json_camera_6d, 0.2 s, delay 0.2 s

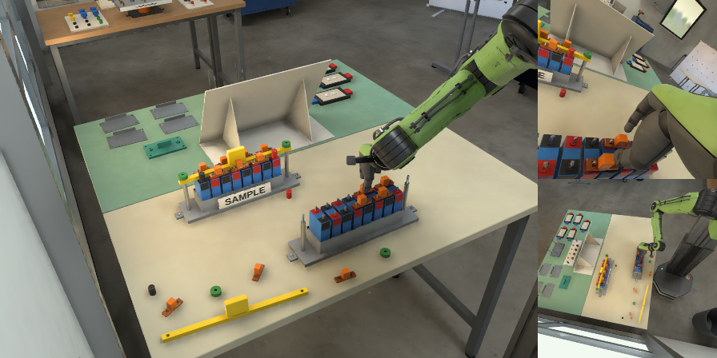R 230 4 1157, -1 71 70, 0 -70 71, 16, tips 15 25 125, 15 69 126, 7 43 74, -10 40 66. Base. Camera 879, -4 -80 -60
{"arm": {"position": [0.230, 0.004, 1.157], "rotation": [-1.000, -0.006, -0.008, -0.002, -0.703, 0.711], "gripper": 0.016, "thumb": [0.015, 0.025, 0.125], "index": [0.015, 0.069, 0.126], "middle": [0.007, 0.043, 0.074], "ring": [-0.010, 0.040, 0.066]}, "base": [0.000, 0.000, 0.000]}

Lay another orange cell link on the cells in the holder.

{"arm": {"position": [0.229, -0.004, 1.167], "rotation": [-0.986, -0.129, 0.107, 0.168, -0.735, 0.657], "gripper": 0.017, "thumb": [0.015, 0.025, 0.125], "index": [0.015, 0.068, 0.126], "middle": [0.006, 0.044, 0.074], "ring": [-0.010, 0.040, 0.066]}, "base": [0.000, 0.000, 0.000]}
